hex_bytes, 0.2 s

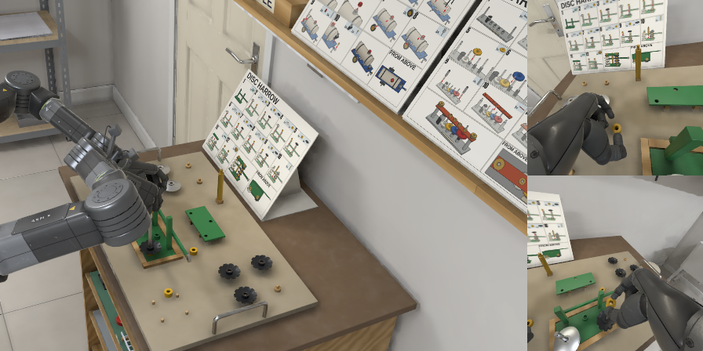R -188 978 1256, 13 90 41, 95 0 -30, 6, tips 16 32 124, 16 61 125, 7 45 62, -10 43 56, -22 42 51. L -202 1114 1469, 34 91 -25, -60 0 -80, 17, tips 17 -24 107, 17 -69 108, 6 -43 74, -10 -40 67, -21 -39 60. Base. Camera 1157, 5 56 82, 100 -9 0

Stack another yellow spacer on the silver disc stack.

800800800800800800FFF800800800800800800800800800800800800800800800800800800800800800D208008008008008008008008008008018017F1800800800800800800
